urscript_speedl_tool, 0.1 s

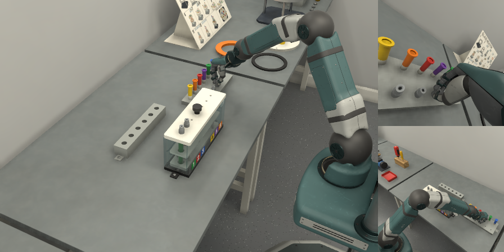R 131 895 1440, -4 100 6, -51 -7 86, 4, tips 15 37 124, 24 55 126, 6 58 125. Base. Camera 938, 1 62 79, 100 -2 0

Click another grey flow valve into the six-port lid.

speedl(in_tool([0.008, -0.004, -0.110, 0.00, 0.00, 0.00]), a=5)
rq_move(255)
set_thumb([0.000, 0.000, 0.000])
set_index([0.000, -0.011, 0.001])
set_middle([0.000, 0.000, 0.000])
set_base([0.000, 0.000, 0.00])
